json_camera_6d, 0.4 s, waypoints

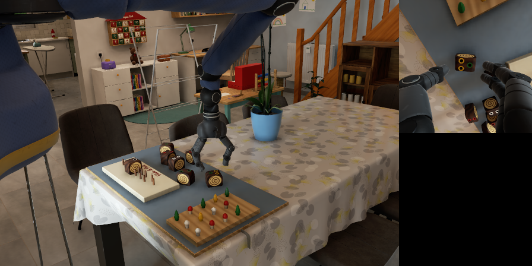R 52 114 1358, 5 94 34, -98 11 -17, 73, tips 0 -49 177, 15 47 178, -15 47 178. Camera 670, -4 -94 -34
{"arm": {"position": [0.052, 0.114, 1.358], "rotation": [0.195, 0.324, -0.926, -0.980, 0.109, -0.168], "gripper": 0.073, "thumb": [0.000, -0.049, 0.177], "index": [0.015, 0.047, 0.178], "middle": [-0.015, 0.047, 0.178]}}

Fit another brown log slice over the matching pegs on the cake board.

{"arm": {"position": [0.056, 0.172, 1.377], "rotation": [0.195, 0.325, -0.926, -0.980, 0.113, -0.166], "gripper": 0.073, "thumb": [0.000, -0.048, 0.177], "index": [0.015, 0.047, 0.178], "middle": [-0.015, 0.047, 0.178]}}
